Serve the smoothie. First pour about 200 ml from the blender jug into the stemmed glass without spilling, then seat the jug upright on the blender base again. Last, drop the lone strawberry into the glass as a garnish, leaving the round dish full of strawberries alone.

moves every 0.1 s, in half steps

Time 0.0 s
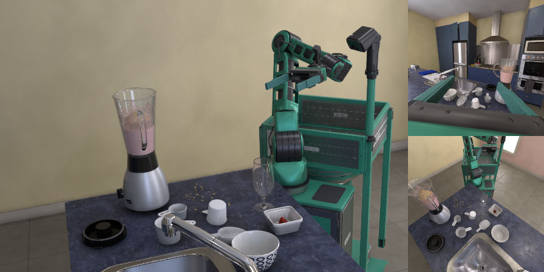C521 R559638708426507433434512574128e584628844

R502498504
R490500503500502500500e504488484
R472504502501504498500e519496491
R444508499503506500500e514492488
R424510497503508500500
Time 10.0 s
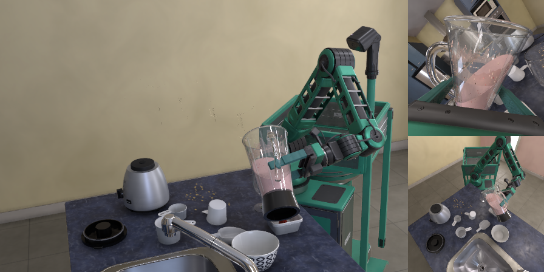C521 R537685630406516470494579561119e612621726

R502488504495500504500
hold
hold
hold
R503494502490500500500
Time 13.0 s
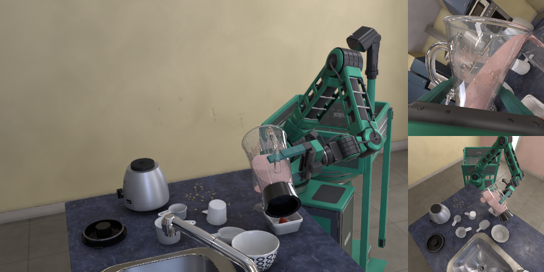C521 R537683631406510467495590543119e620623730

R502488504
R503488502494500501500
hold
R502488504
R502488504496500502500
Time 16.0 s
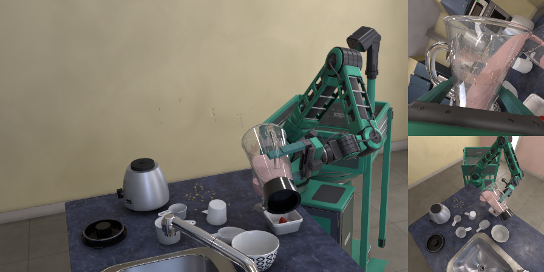C521 R537681631406509467495593537119e620623731

hold
hold
hold
hold
hold
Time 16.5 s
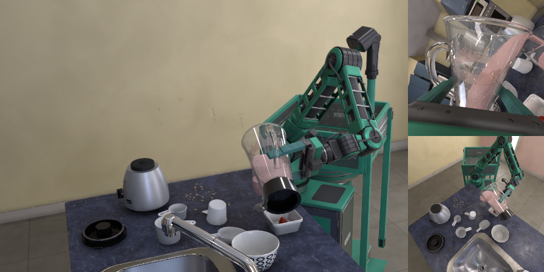C521 R537681631406509467495593537119e619623731

hold
hold
R503500502503500502500
R503508502510500503500
R503518500515500503500
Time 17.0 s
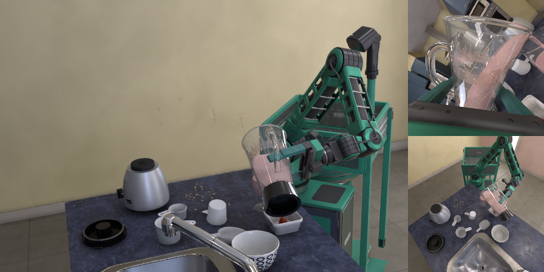C521 R537683631406510467495591542119e620623730

R502516501516500504500
R503508502519500504500
R504492505518500503500
R502482504510500503500
R502480504508500503500
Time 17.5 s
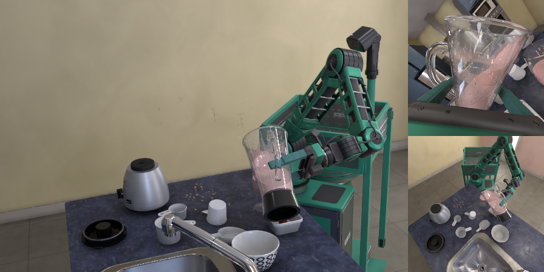C521 R537686631406514469493581559119e620624729

R501482506505500504500
R504486505503500502500
R502488504
hold
hold
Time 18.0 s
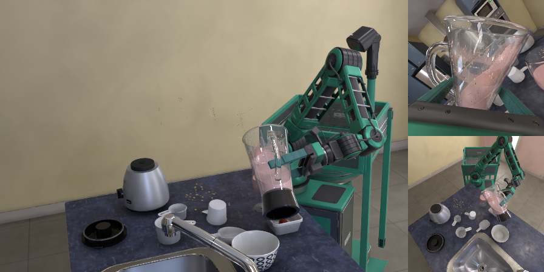C521 R537685631406515470493578562119e619623730

hold
hold
hold
hold
hold
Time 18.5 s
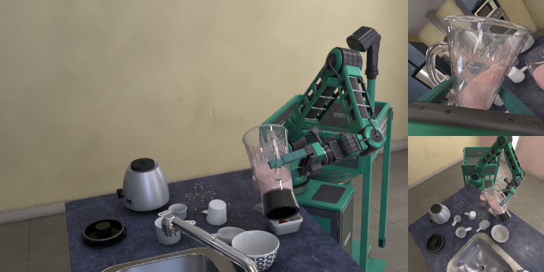C521 R537685631406515470493578562119e619623730

R497480508499500502500
R489468512500500503500
R474458519503500502500
R466456523506498502500
R453454531509498504500
